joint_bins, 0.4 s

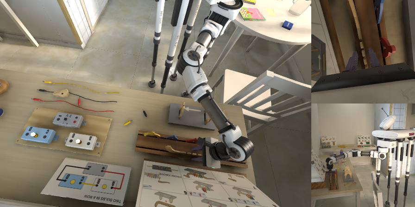R joints 60 91 -96 66 77 -97 -55, 771 -362 771, -18 -31 -94, -87 50 1, 32. Torso joints 527. Base. Camera 774 -615 1432, -41 25 -88, 38 92 8

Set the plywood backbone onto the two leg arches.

128 126 127 128 127 129 128 1 128 128 128 128
